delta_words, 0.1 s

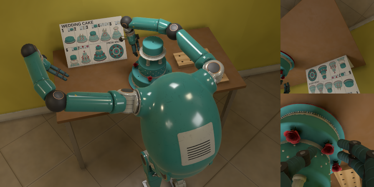R -29 1217 1404, 25 97 -1, 4 0 100, 34, tips 0 -26 145, 12 25 147, -12 25 146. L -486 1079 1072, 13 94 32, -93 0 37, 126, tips 0 102 126, 12 -101 129, -12 -102 128. Base. Camera 2104, 0 76 65, 100 0 0

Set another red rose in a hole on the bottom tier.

R right 36 down 2 away 49 cw 2 close 1t500501500i500500500m500499500 L right 0t500500499i500499500m500500500 B500500500
